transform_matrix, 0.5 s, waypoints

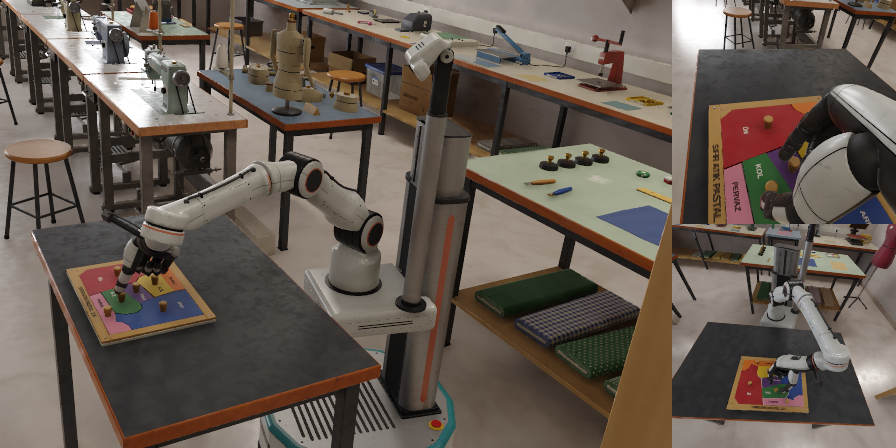R 718 196 874, 42 -18 -89, -34 -94 3, 26, tips 21 34 177, 22 99 178, 9 62 105, -14 57 94, -30 55 85. Base. Camera 754 1751 1711, -31 -86 -40, -95 30 8
matrix: 0.842 -0.341 0.418 0.718 -0.290 -0.939 -0.184 0.196 0.456 0.033 -0.889 0.874; gripper: 0.026; thumb: 0.021 0.034 0.177; index: 0.022 0.099 0.178; middle: 0.009 0.062 0.105; ring: -0.014 0.057 0.094; little: -0.030 0.055 0.085
base: 0.000 0.000 0.000

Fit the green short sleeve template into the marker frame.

matrix: 0.841 -0.342 0.418 0.668 -0.290 -0.939 -0.184 0.182 0.456 0.034 -0.889 0.962; thumb: 0.021 0.033 0.177; index: 0.021 0.099 0.178; ring: -0.014 0.057 0.093
